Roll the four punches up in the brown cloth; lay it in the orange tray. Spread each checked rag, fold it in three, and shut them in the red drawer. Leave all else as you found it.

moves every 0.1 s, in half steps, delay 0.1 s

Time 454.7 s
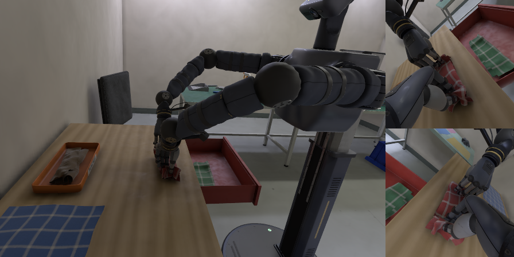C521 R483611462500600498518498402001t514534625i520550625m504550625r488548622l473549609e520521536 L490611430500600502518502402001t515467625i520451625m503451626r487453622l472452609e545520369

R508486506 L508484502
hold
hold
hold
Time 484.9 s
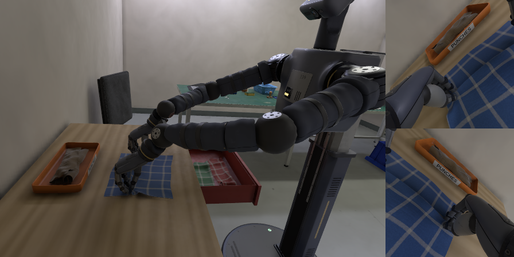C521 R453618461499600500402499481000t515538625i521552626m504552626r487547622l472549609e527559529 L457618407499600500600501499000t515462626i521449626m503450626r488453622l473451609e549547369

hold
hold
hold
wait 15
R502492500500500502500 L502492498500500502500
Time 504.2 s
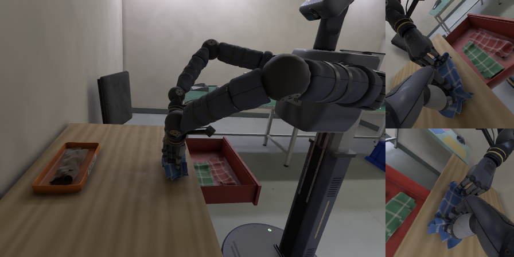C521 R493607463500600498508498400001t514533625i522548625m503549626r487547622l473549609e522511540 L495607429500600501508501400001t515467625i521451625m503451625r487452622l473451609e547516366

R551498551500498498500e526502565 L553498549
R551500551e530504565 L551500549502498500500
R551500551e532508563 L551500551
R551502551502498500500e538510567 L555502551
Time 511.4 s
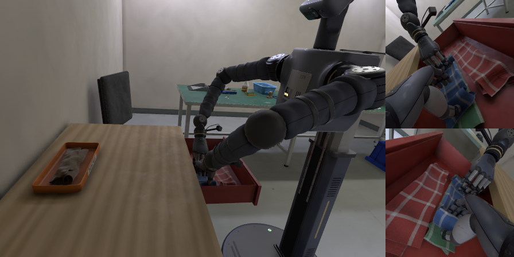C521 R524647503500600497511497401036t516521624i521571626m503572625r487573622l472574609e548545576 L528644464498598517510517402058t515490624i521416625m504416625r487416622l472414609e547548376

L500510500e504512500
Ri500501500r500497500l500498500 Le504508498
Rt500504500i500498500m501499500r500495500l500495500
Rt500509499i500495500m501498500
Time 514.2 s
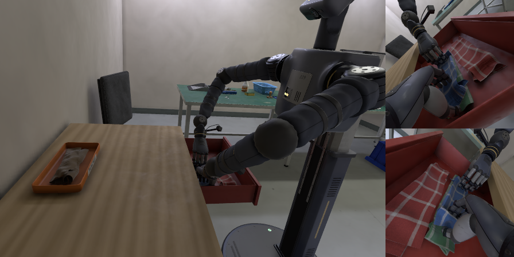C521 R524648503500600497511497401025t515527624i521566625m504567625r487562622l472564609e548546576 L529646455498598517510517402060t515491625i521416625m504416625r487416622l472414609e551550368

L498500502t500498500
hold
R500502502 L500498500
R500496502 L500494500
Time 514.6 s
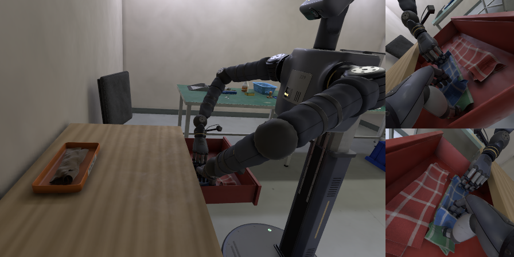C521 R524648503500600497511497401025t515527624i521566625m504567625r487562622l472564609e548545576 L529646456498598517510517402059t515491625i521416625m504416625r487416622l472414609e551551368

R500490502 L500494502
R500486502 L502498506
R500484502 L502500506
R500486500 L502502506
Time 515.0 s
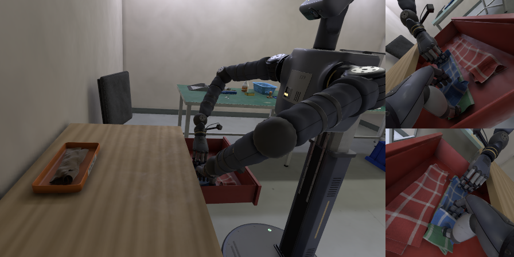C521 R524645503500600497511497401025t515527624i521566625m504567625r487562622l472564609e548544577 L529645456498598517511517402059t515491625i521416625m504416625r487416622l472414609e550550369

R500492500 L500506504
R500496500t500495500i500506500m500505500r500510500l500510500 L500508502
L500506500
R500498500r500508499l500509500 Lt500499499
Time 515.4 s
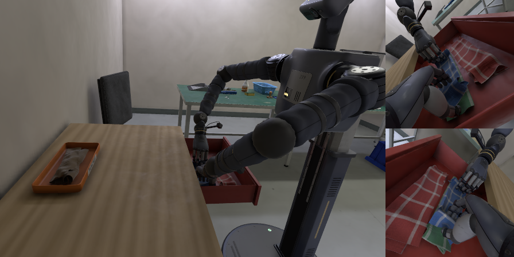C521 R524644503500600497511497401030t515525624i521569625m504569625r487567622l472568609e548543578 L529646457498598517511517402059t515491625i521416625m504416625r487416622l472414609e550550370

Rr500503499
Rr500501500
Lt500499500
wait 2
R500502498
R502508496
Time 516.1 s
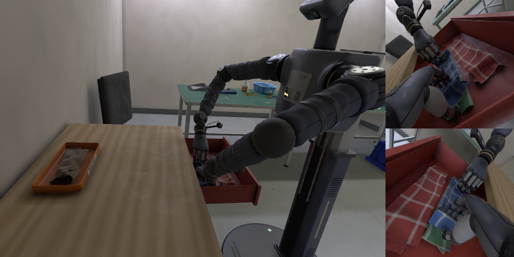C521 R524644503500600497511497401035t515522624i521572625m504572625r487572622l472574609e548543578 L529646457498599517510517402058t515489624i521416625m504416625r487416622l472414609e550550370

R504510496 Lt499500501
R504510496502500500500
R502508498
hold
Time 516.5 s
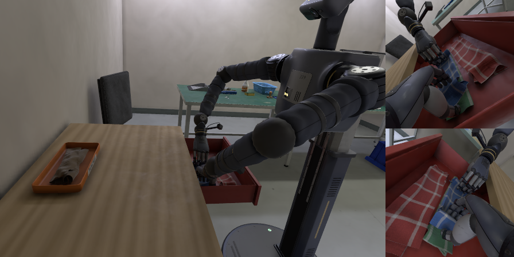C521 R525645503500600498511498401035t515522624i521572625m504572625r487572622l472574609e548543577 L529646457498599517511517402058t515489624i521416625m504416625r487416622l472414609e550550370

Lt500501500
hold
Rm500499500r500499500l500499500
R500500498t500504500i500496500m500495500r500494500l500495500
R500500496
R500500496m500495500r500494500l500495500
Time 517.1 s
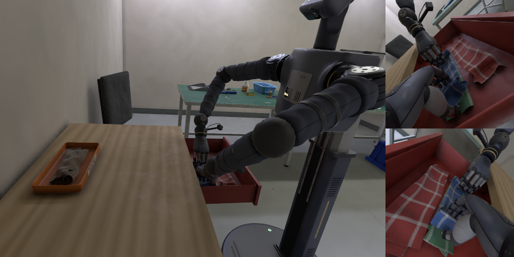C521 R525646502500600498511498401034t515522624i521572625m504571625r487571622l472573609e547544577 L529646457498599517510517402058t515489625i521416625m504416625r487416622l472414609e550550370

R500500496t500503500i500496500m500495500r500494500l500495500 Lt500501499
R500500496t500503500m500495500r500494500l500495500
R500500496i500496500m500495500r500494500l500495500
R500500496t500503500i500496500m500495500r500494500l500495500 Lt500501500
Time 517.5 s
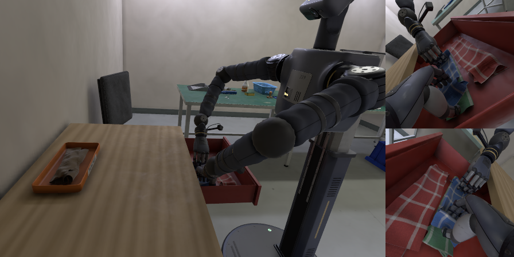C521 R525646502500600498511498401025t515526624i521567625m504565625r487564622l472567609e547544576 L529646457498599517510517402058t515489624i521416625m504416625r487416622l472414609e550550370

R500500496t500503500i500496500m500495500r500494500l500495500
Rt500504500i500496500m500495500r500494500l500495500
R500500498t500504500i500496500m500495500r500494500l500495500
R502500498t500504500i500496500m500495500r500494499l500495500
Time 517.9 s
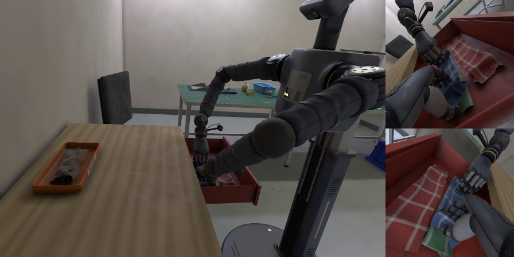C521 R525646501500600498511498401015t515530624i521562625m504558625r487555622l472560609e547544576 L529646457498599517510517402058t515490624i521416625m504416625r487416622l472414609e550551370

R502500498t500504500i500496500m500495500r500494499l500495500
R500500498t500504500i500496500m500495500r500495500l500495500 Lt500501501
Rt499505500i500496500m500494499l500494500
Rt499505500i500495500m500494499
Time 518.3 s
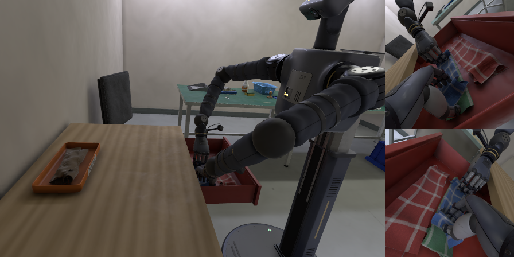C521 R525646501500600498511498401007t516533624i521558625m504553626r487549622l472555609e546544576 L529646457498598517510517402058t515490624i521416625m504416625r487416622l472414609e550551370

Rt500506500i500495500
Rt500504499i500494499
R500500500t500503499i500493499m500496499
hold
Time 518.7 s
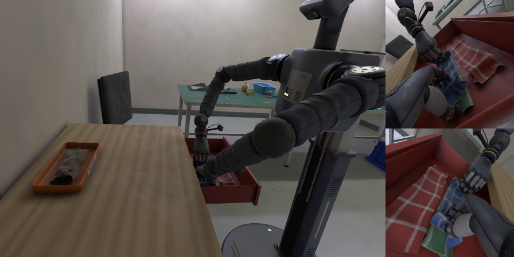C521 R525646500500600498511498401003t515534626i521554626m504550627r487547622l472550609e546544575 L529646457498599517510517402058t515489625i521416625m504416625r487416622l472414609e550550370

Rt500506499i500496499m500498499
Rt501514497i499495498m500496498
Rt501521494i499492497m501494497
Rt502526491i499491496m501492496 Lt500502499
